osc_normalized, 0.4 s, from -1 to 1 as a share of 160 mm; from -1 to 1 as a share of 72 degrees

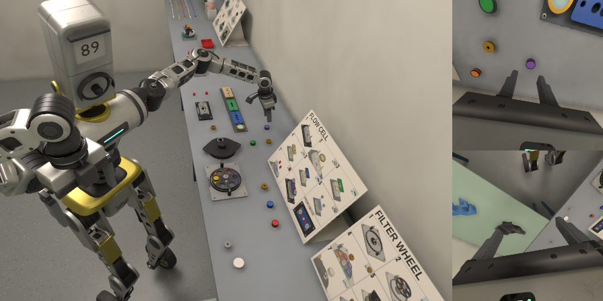R 327 -236 1313, 0 0 -100, 0 100 0, 110. L 294 714 930, 15 13 -98, -70 72 -1, 40. Base. Camera 769 -427 1833, -38 62 -68, 84 55 3

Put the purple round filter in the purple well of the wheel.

[0.000, 0.000, 0.000, 0.000, 0.000, 0.000, -1.00, 0.004, 0.039, -0.080, 0.006, 0.001, 0.004, 0.27, 0.000, 0.000, 0.000]
